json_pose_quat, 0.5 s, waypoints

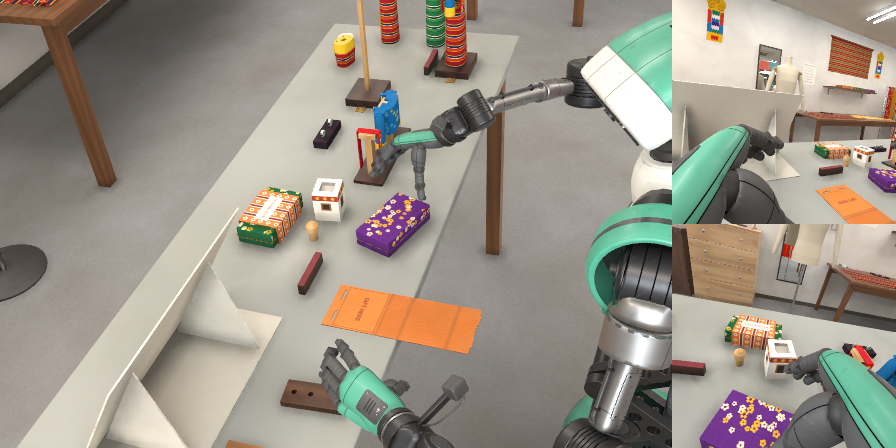R 599 -70 900, 21 38 -90, 96 -25 12, 96, tips 15 -12 123, 21 105 124, 4 106 125, -13 107 122, -28 104 102. L 451 421 937, 33 -79 -52, -87 -4 -49, 96, tips 15 12 123, 21 -106 124, 4 -106 125, -13 -107 122, -28 -104 102. Base. Camera 59 1160 1913, 38 -67 -63, -91 -41 -11
{"right": {"position": [0.599, -0.070, 0.900], "rotation": [0.085, -0.763, -0.607, -0.207], "gripper": 0.096, "thumb": [0.015, -0.012, 0.123], "index": [0.021, 0.105, 0.124], "middle": [0.004, 0.106, 0.125], "ring": [-0.013, 0.107, 0.122], "little": [-0.028, 0.104, 0.102]}, "left": {"position": [0.451, 0.421, 0.937], "rotation": [0.136, 0.550, -0.678, 0.470], "gripper": 0.096, "thumb": [0.015, 0.012, 0.123], "index": [0.021, -0.106, 0.124], "middle": [0.004, -0.106, 0.125], "ring": [-0.013, -0.107, 0.122], "little": [-0.028, -0.104, 0.102]}, "base": [0.000, 0.000, 0.000]}

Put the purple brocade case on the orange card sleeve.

{"right": {"position": [0.603, -0.065, 0.879], "rotation": [0.086, -0.760, -0.610, -0.206], "thumb": [0.015, -0.010, 0.124], "index": [0.021, 0.104, 0.124], "middle": [0.004, 0.104, 0.125], "ring": [-0.013, 0.105, 0.122], "little": [-0.028, 0.102, 0.103]}, "left": {"position": [0.462, 0.419, 0.930], "rotation": [0.128, 0.530, -0.711, 0.443]}}
